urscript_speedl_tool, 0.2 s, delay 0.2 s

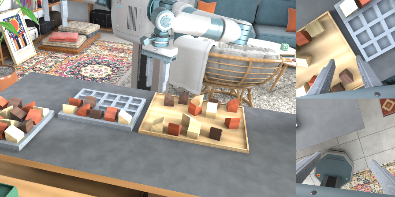R -408 363 1398, 0 100 0, -77 0 64, 128. L 65 495 1042, -1 100 0, -82 0 58, 55. Base. Camera 620, 3 47 88, 100 -7 0

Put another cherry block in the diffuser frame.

speedl(in_tool([0.000, 0.000, 0.000, 0.00, 0.00, 0.00]), a=5) # right
rq_move(0) # right
speedl(in_tool([-0.166, -0.163, 0.046, 0.02, 0.00, 0.37]), a=5) # left
rq_move(146) # left
set_base([0.000, 0.000, 0.00])
